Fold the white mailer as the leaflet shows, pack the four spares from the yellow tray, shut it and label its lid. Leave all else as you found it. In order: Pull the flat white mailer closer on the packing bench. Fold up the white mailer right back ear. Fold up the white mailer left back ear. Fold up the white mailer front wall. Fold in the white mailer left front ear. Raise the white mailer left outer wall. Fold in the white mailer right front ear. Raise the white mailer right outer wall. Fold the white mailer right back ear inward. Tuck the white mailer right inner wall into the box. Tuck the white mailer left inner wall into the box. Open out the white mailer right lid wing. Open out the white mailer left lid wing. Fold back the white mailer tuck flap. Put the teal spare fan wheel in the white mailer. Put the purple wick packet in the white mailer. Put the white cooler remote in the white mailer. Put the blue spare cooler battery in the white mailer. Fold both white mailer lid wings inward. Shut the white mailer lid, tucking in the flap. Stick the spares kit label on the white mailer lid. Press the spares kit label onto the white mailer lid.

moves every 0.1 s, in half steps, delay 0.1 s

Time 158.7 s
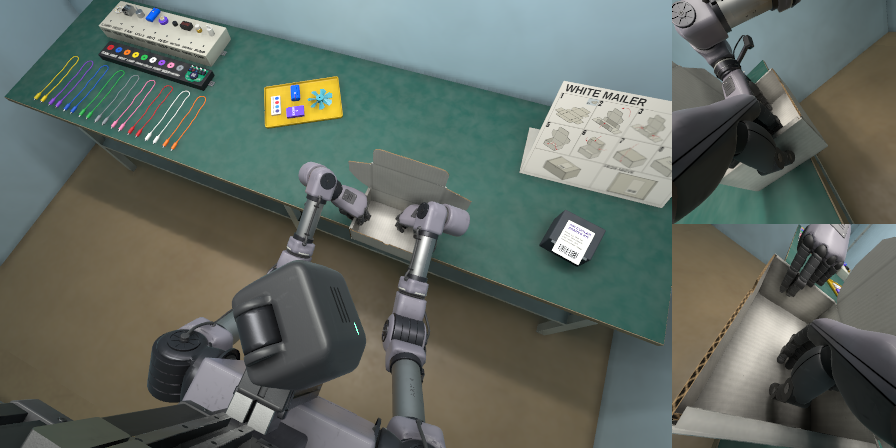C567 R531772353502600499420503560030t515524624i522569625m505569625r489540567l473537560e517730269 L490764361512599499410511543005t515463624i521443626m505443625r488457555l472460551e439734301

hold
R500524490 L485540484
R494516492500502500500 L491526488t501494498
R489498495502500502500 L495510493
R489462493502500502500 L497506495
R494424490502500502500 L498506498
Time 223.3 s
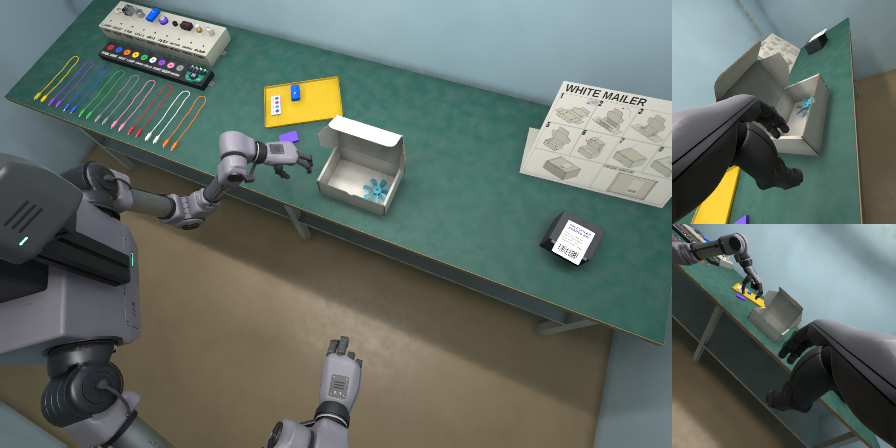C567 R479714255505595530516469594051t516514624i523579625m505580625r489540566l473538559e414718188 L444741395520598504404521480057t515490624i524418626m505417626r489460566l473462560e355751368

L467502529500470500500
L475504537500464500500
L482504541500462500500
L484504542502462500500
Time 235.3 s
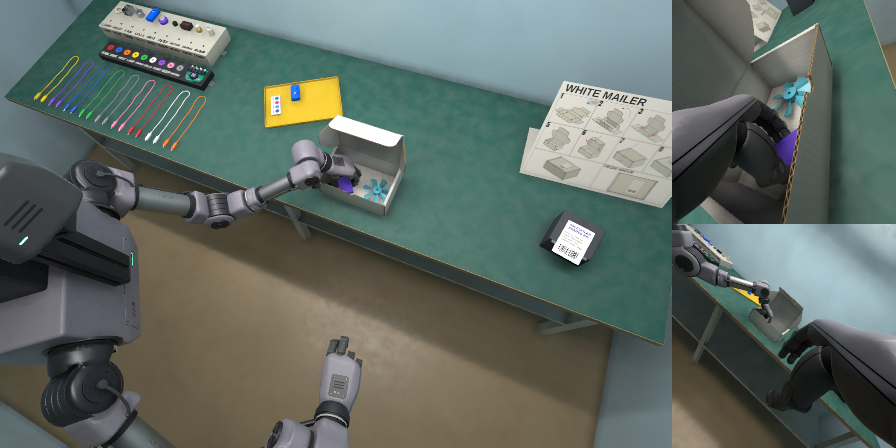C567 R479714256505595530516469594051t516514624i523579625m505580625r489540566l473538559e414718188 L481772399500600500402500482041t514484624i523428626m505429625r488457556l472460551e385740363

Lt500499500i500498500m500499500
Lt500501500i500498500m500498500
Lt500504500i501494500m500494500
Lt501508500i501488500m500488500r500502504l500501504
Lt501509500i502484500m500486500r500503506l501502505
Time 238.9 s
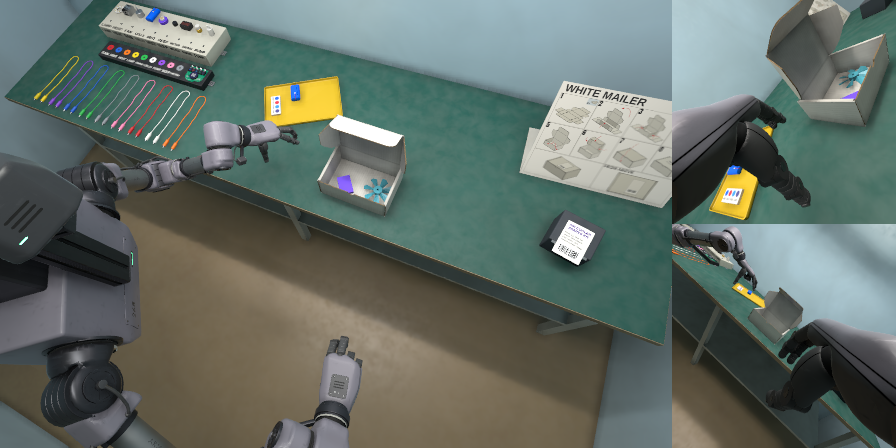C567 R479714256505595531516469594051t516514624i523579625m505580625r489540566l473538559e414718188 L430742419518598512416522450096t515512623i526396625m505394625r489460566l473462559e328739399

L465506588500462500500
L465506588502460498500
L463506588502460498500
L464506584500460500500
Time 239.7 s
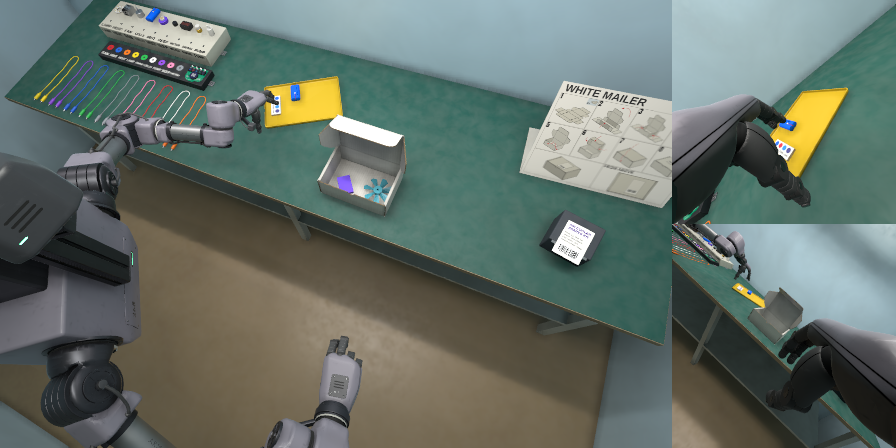C567 R479714256505595531516469594051t516514624i523579625m505580625r489540566l473538559e414718188 L415744456510597521457523412096t515512623i526396625m505394625r489460566l473462559e317711421

L465504588502460498500
L466506587502460498500
L466506587502460500500
L466506587502460500500
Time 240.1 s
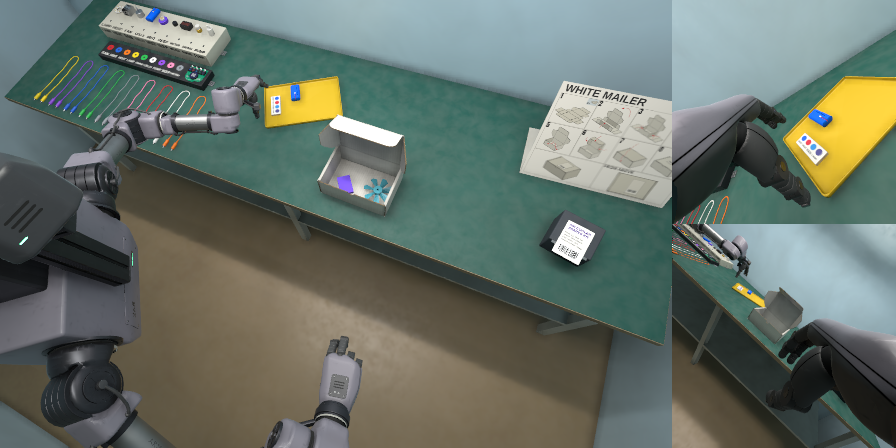C567 R479714256505595530516469594051t516514624i523579625m505580625r489540566l473538559e414718188 L407745475504597523484524404096t515512623i526396625m505394625r489460566l473462559e320711422

L475504566502470500500
L487502530502486500500
hold
hold
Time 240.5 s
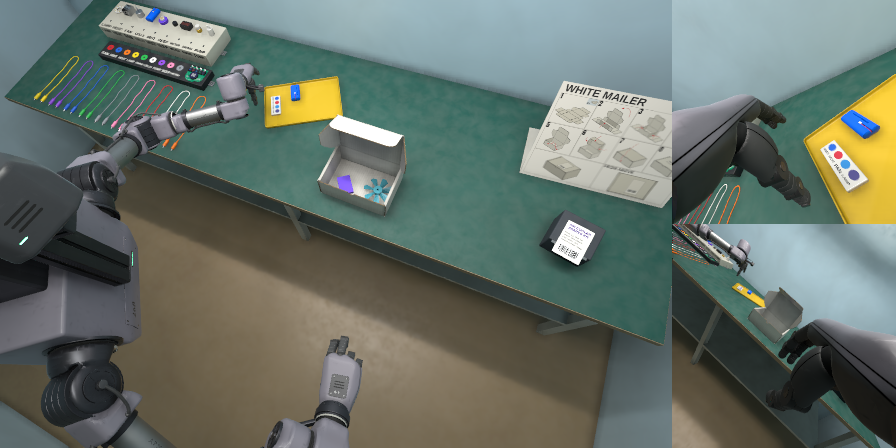C567 R479714256505595530516469594051t516514624i523579625m505580625r489540566l473538559e414718188 L402746489499597524504524403096t515512623i526396625m505394625r489460566l473462559e327715421

hold
L502500500500500500500
L503504503498500500500
L522530509486498499500
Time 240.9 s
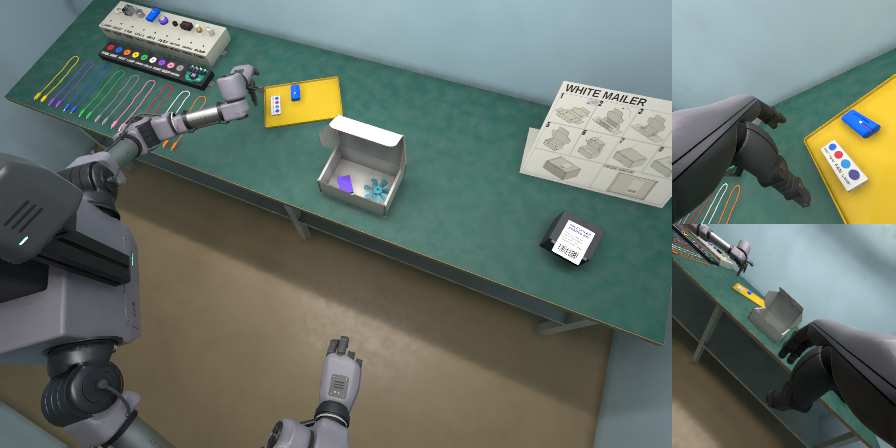C567 R479714256505595530516469594051t516514624i523579625m505580625r489540566l473538559e414718188 L402746488499597524504524403096t515512623i526396625m505394625r489460566l473462559e327716421

L544560512474496498500
L559578512467496499500
L551576510471496500500
L532572505482498500500
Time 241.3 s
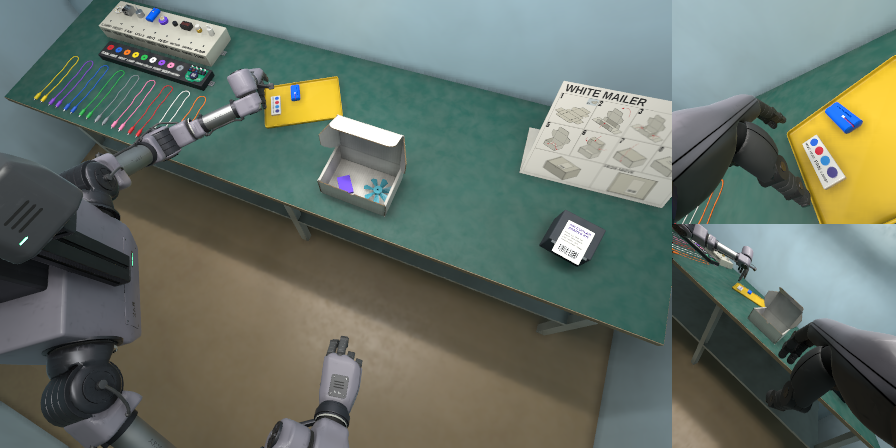C567 R479714255505595530516469594051t516514624i523579625m505580625r489540566l473538559e414718188 L409756490500600509507509401096t515512623i526396625m505394625r489460566l473462559e343724415

L514564501492498498500
L504554499
L500538500
L500520502
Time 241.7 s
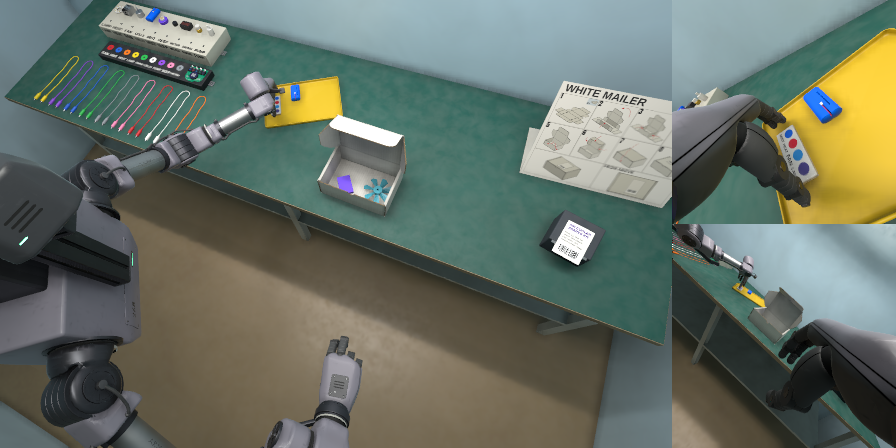C567 R479714255505595530516469594051t516514624i523579625m505580625r489540566l473538559e414718188 L413770490500600500508500400096t515512623i526396625m505394625r489460566l473462559e354727411

hold
L500500500
hold
Lt500499500i500502500m500502500
Lt500496501i500505500m500505500
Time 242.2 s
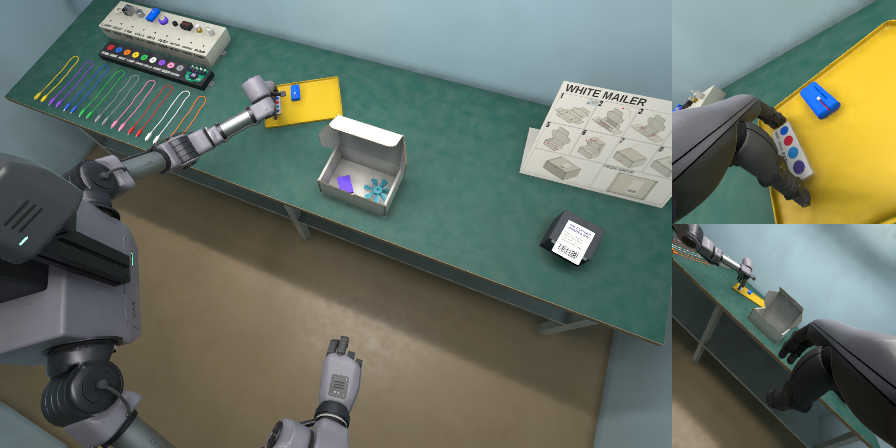C567 R479714256505595530516469594051t516514624i523579625m505580625r489540566l473538559e414718188 L413772491500600500508500400096t515512623i526396625m505394625r489460566l473462559e354728410

Lt500495501
Lt500493501m500505500
Lt500493501i500503500m500505500
Lt500495500i499506500m500505500
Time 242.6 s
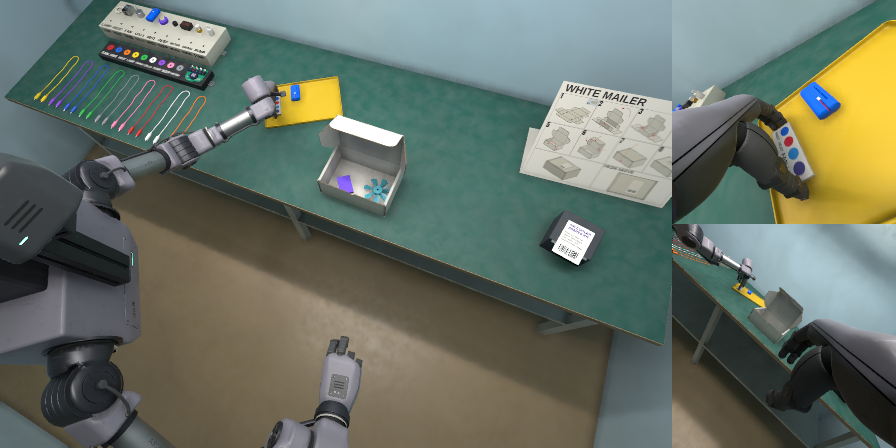C567 R479714256505595530516469594051t516514624i523579625m505580625r489540566l473538559e414718188 L413772491500600500508500400090t515505624i525401625m505399625r489460566l473462559e354728410

Lt500501500i500502500m500505500
Lm500505500
Lm500501500
Lt500491501i500505501m500501500
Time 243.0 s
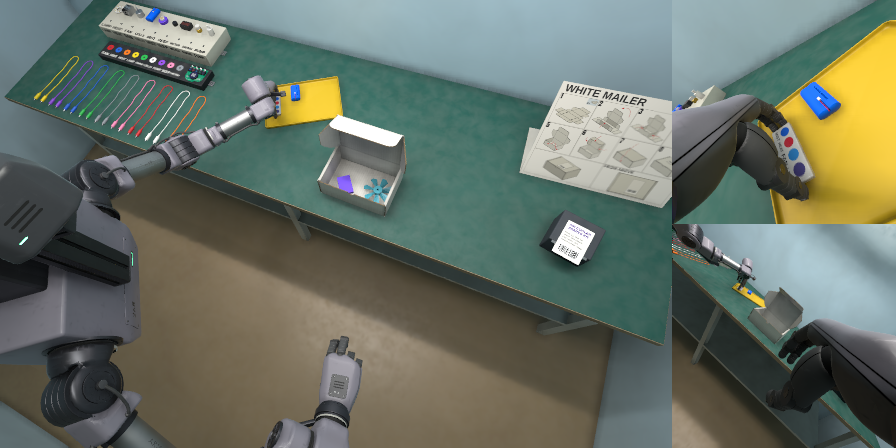C567 R479714256505595530516469594051t516514624i523579625m505580625r489540566l473538559e414718188 L413772491500600500508500400088t515507624i525403625m505404625r489460566l473462559e354728410

Lt500484502i499508501m500504500r500500498l500500498
Lt501481502i499510501m500507500r500500497
Ll500500497
Lm500508500r500500497
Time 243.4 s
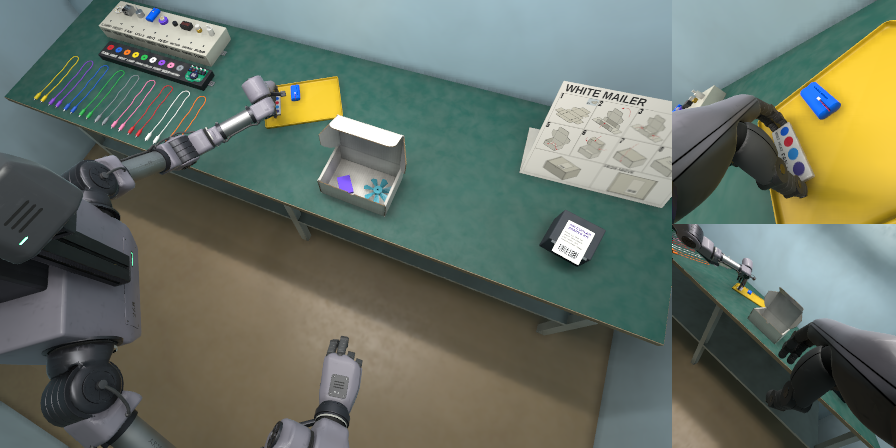C567 R479714256505595530516469594051t516514624i523579625m505580625r489540566l473538559e414718188 L413772491500600500508500400085t514504624i525404625m505403625r489460563l473462557e354728410

Lt501484501r500500497l500500498
Ll500500498
Lr500500497l500500498
hold
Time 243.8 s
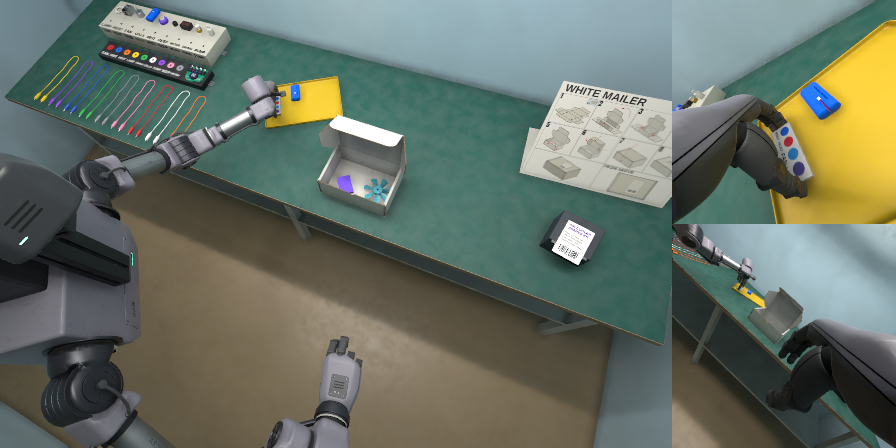C567 R479714256505595530516469594051t516514624i523579625m505580625r489540566l473538559e414718188 L413772491500600500508500400085t514504624i525404625m505404625r489460560l473462555e354728410

Lr500499497l500499498
hold
L500496500
L500476500t502484502r500499499l500499498
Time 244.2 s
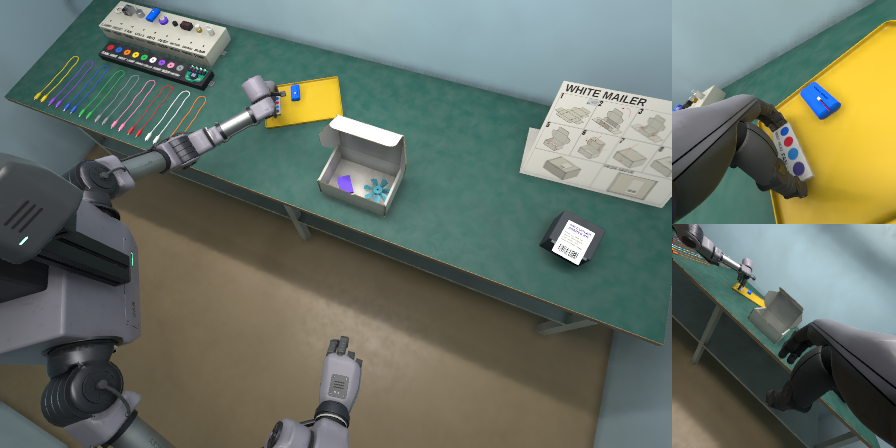C567 R479714256505595530516469594051t516514624i523579625m505580625r489540566l473538559e414718188 L413772491500600500508500400085t514504624i525404625m505404625r488459557l473461553e354728410

L500450500
L500424502
L500404502m500507500r500498499l500499500
L500394500
